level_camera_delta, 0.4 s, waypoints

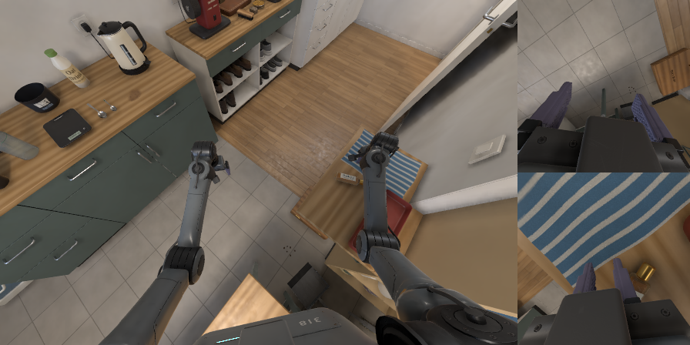R 489 733 352, 19 98 7, 35 0 -94, 30. L -193 746 313, 0 100 0, 98 0 18, 94. Base. Camera 787, 0 92 39, 100 0 0

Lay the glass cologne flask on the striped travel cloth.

R459489464500545500540 L500500499 B500500500
